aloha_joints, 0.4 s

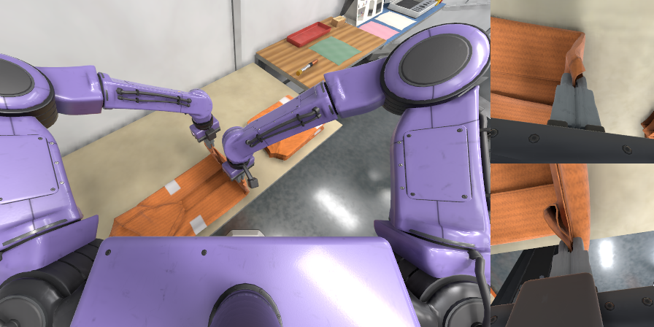R joints 122 4 53 113 -50 -57 64, 353 24 942, -2 2 -100, 64 -77 -3, 4. L joints 119 25 41 99 -46 -66 -69, 502 146 942, -1 2 -100, 64 -77 -2, 4. Torso joints 803. Base. Head 0 62. Camera 115 0 1500, 47 0 -88, 0 -100 0
[2.085, 0.441, 0.723, 1.728, -0.809, -1.149, -1.196, 0.04, 2.127, 0.073, 0.927, 1.969, -0.876, -0.990, 1.110, 0.04, 0.803, 0.000, 0.000, 0.000, 0.001, 1.083]

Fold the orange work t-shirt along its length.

[2.267, 0.623, 0.654, 1.937, -0.814, -1.193, -1.199, 0.04, 2.209, -0.025, 1.051, 1.961, -0.752, -1.052, 1.210, 0.03, 0.803, 0.000, 0.000, 0.000, -0.001, 1.082]
